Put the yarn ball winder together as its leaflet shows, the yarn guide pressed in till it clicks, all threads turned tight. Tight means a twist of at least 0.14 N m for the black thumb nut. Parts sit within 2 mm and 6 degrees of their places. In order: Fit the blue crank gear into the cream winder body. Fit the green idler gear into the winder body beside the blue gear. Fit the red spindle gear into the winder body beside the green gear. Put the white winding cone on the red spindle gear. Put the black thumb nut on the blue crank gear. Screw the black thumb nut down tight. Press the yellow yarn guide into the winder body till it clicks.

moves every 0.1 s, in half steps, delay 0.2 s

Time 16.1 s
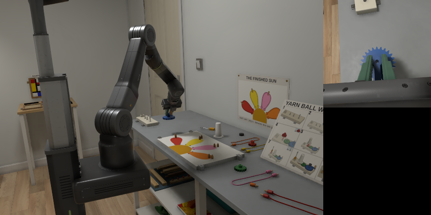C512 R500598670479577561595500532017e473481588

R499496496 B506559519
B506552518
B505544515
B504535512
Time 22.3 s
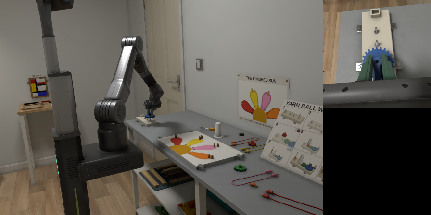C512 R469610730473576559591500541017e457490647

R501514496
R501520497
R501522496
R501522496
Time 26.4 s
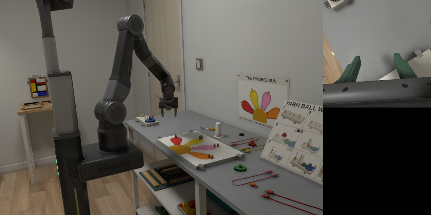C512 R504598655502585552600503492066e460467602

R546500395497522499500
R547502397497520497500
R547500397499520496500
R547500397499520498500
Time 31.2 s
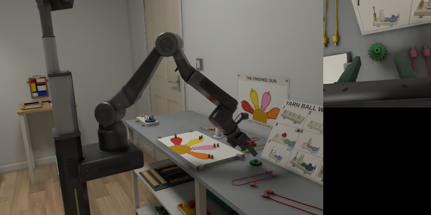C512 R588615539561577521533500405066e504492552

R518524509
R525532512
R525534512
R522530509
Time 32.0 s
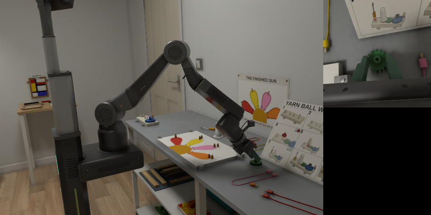C512 R595625542561577521533500405034e512501553

hold
R498498501500500500466
R498498501
hold
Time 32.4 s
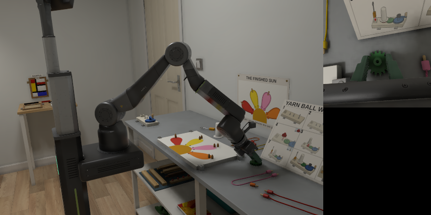C512 R597626543561577521533500405034e513503553

hold
hold
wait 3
R498476501500498500500
R498450501498496501500
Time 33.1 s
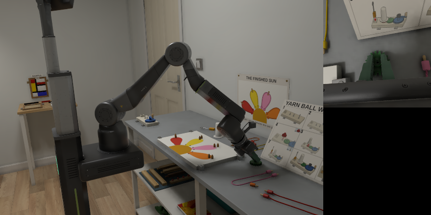C512 R597626543561577521533500405014e513503553

R496426501496492501500
R493414504493486504500
R484408520492482507500
R471414540492482507500
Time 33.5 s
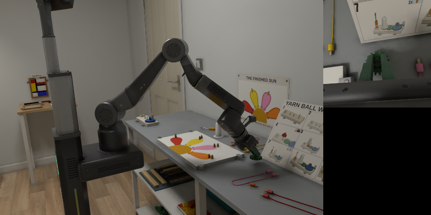C512 R597617543559577522536499407014e509497555

R457436566494482506500
R445458585494480506500
R438476596494478506500
R436484596496480506500
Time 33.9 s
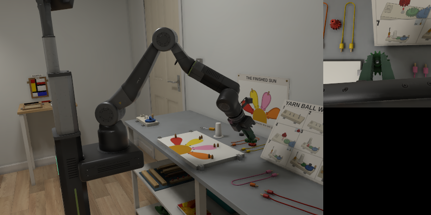C512 R591600550552581525548496412014e499486562

R436490596496480506500
R436492596496478506500
R434494597496478506500
R434494597496480506500
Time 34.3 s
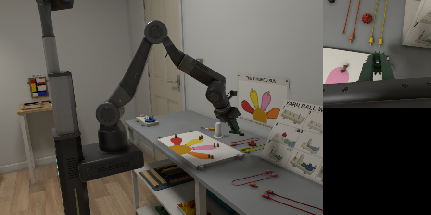C512 R578596571545585529561495421014e490478572

R436496596498480505500
R436498596498478505500
R436500596498478505500
R436500596499478504500
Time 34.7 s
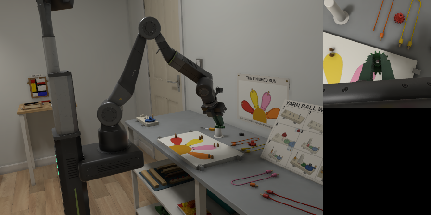C512 R564596592537587532572495431014e482473581

R436498596499478504500
R433498595499478504500
R436498596499478504500
R436498596501478504500
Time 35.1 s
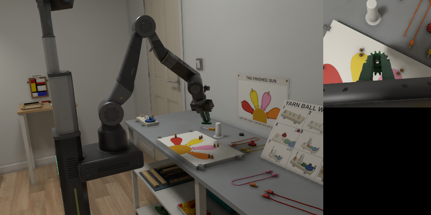C512 R550596613528589536583496444014e475470589

R436500596501478504500
R435500594501478504500
R435498594501478504500
R437498594503480503500
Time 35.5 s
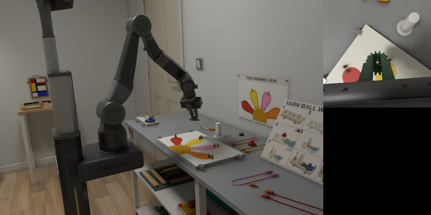C512 R537596633520590539591498458014e469469597

R438498596503478503500
R436498596503478503500
R435498594505478502500
R437498594505478502500
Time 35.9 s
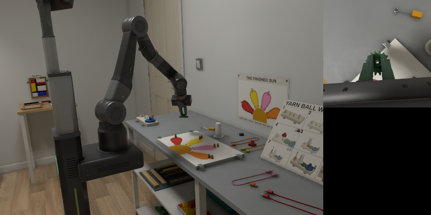C512 R523596654511590543596501474014e465469605

R437498594505478502500
R436498596505480502500
R438496596507480502500
R437496594507478502500
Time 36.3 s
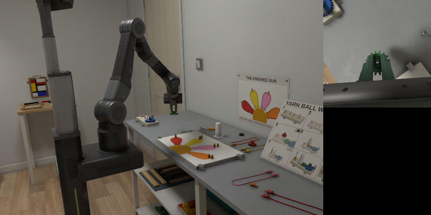C512 R509596675502589546599503490014e461471613

R437496594507478502500
R437498594507480502500
R437498594509480501500
R437500594509478501500
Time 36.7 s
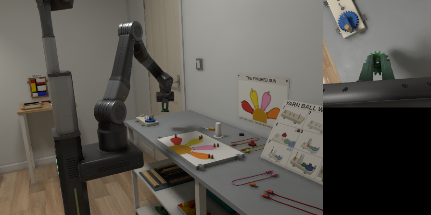C512 R495596696494587549600504505014e457474622

R439500593509478501500
R439500593509480501500
R436502592511480501500
R438506591511480501500
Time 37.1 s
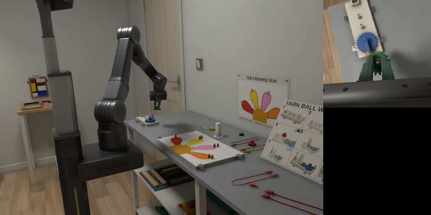C512 R482596717485584552598504521014e454479633

R440514590511482501500
R445524585511482501500
R463544553511484501500
R484560520509486501500
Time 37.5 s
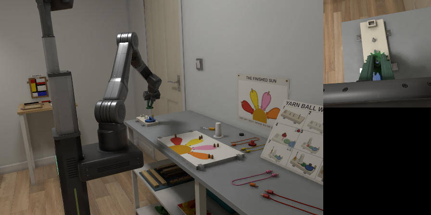C512 R468598737477581555593503536014e450486644

R498558501506490500500
R501542497
R499520498502498499500
hold
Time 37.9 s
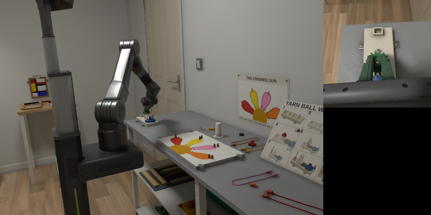C512 R463610744471577556589500545014e452495653

hold
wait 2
R501498496
R500498494
hold
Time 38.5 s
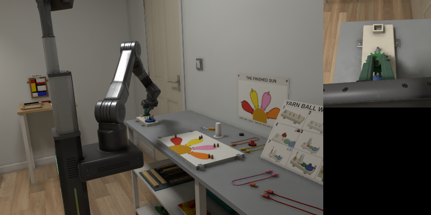C512 R463612745471577557589500546014e453497655

hold
hold
R501500497
R502504495501502502500
R501506496
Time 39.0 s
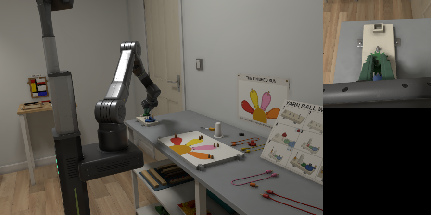C512 R463612744471577557589500546014e453497654

R499506498
R499506498
R499504498
R501504496
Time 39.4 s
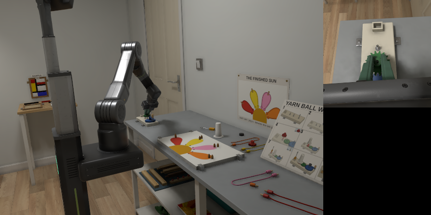C512 R463614744470577557589501545014e454497655

hold
hold
hold
R501506497
R501514497
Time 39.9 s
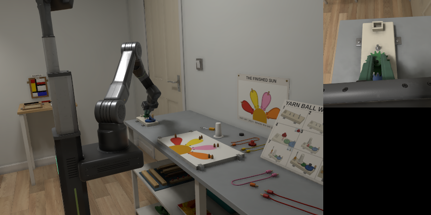C512 R463615744470576557589501545014e454498655

R501518496
R501516496
R501512496
R501508496
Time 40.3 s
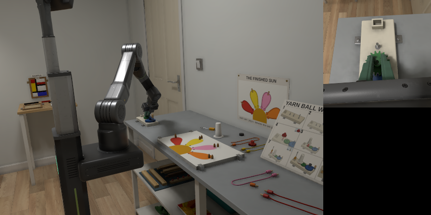C512 R463618744470576557589501545014e454500657

R501504496
hold
hold
R501500496499500498520
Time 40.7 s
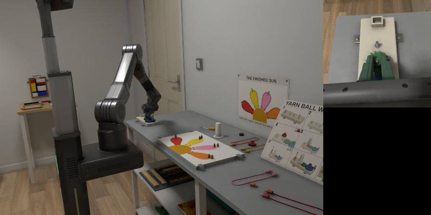C512 R463620744470576557589501545014e455501658

hold
hold
R501498497500500500500
hold
hold
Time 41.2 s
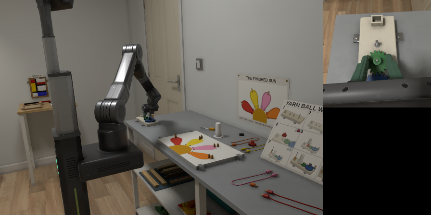C512 R464620744471577557589500545034e455501658

hold
hold
R506480485
R514464472500502500532
R525448457497508499500
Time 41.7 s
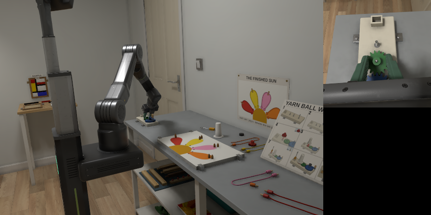C512 R464620744471577557589500546034e455501658

R537442447496512499500
R548440437496516499500
R558446429495518498500
R564456423495518498500
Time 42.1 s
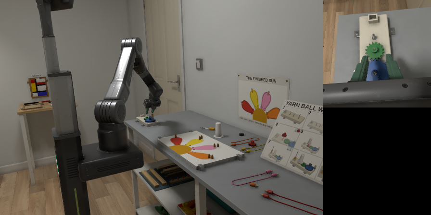C512 R470609734475578557592501540042e455492649

R569466419496518499500
R571476418496518499500
R573484418495516498500
R573490416497518497500
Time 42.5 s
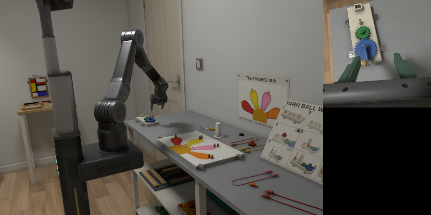C512 R485600718483580558596501526066e458482636

R573492416497518499500
R573494416497518499500
R573498416497518499500
R573498416497518499500
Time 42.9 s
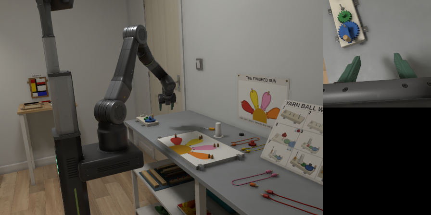C512 R501598700492581558599500514066e463478626

R573498416497518499500
R573500416499518498500
R573498416499520498500
R573498416499520496500
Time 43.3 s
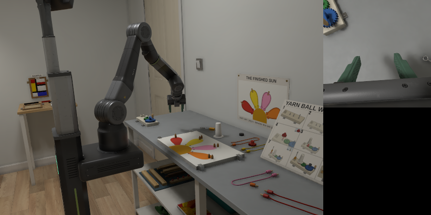C512 R517598682500582557600500500066e469475618

R571498416499518496500
R571500416501518497500
R573498416501518497500
R573498416501518497500
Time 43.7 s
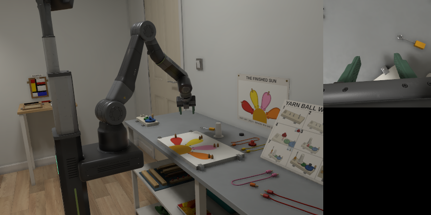C512 R533598665509582556599498486066e475475609

R573498416501518497500
R573500416504518499500
R573498418504518499500
R573498418503518497500
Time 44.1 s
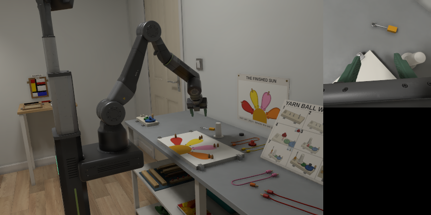C512 R549598647518581556596497473066e481476601

R571498418503518497500
R571502416504518499500
R571502416504518499500
R571504418505518496500
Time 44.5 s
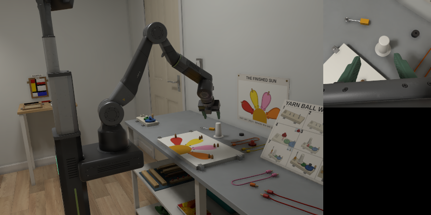C512 R565598629526579555592497460066e489478593

R571506418505518496500
R571512418505518496500
R571518418506518498500
R569528423506518498500
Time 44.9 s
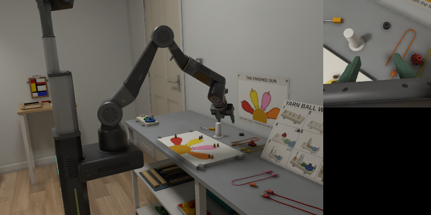C512 R581599611535577554586498448066e497483584

R564536429506518498500
R557542444505516496500
R549544464505512496500
R537538485504508499500
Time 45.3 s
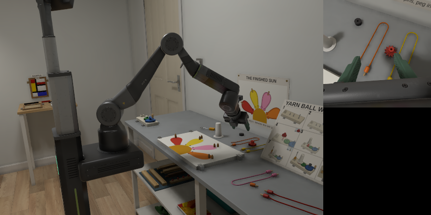C512 R596606595542574553578500438066e507492576

R523528500502504499500
R510514505
hold
hold
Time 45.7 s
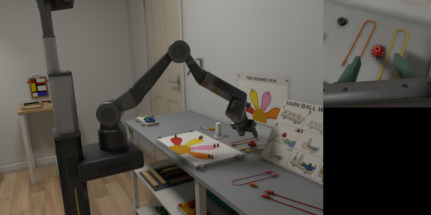C512 R604614592546572552575500434066e515501573

hold
hold
hold
R496498506
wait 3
